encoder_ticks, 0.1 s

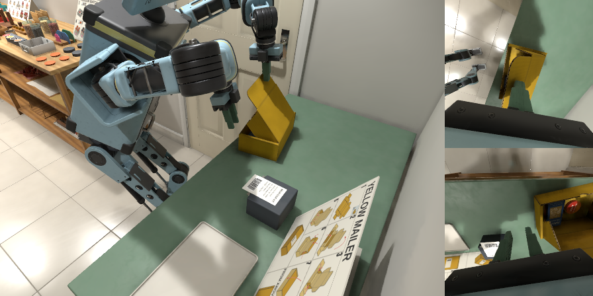R joints 145 32 -113 136 -95 77 121, 383 -135 177, 29 -10 -95, 32 95 0, 28. L joints 141 26 -103 103 -76 80 -35, 493 79 245, 12 -4 -99, 94 -33 13, 0. Torso joints 403. Base. Camera 437 -924 715, -9 77 -64, 99 11 0
3693,2411,766,3600,972,2925,3424,28,3651,2342,878,3217,1188,2955,1647,0,403,0,0,2048

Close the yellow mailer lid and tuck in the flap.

3656,2491,737,3508,977,2901,3260,68,3640,2356,867,3292,1160,2929,1708,0,403,0,0,2048
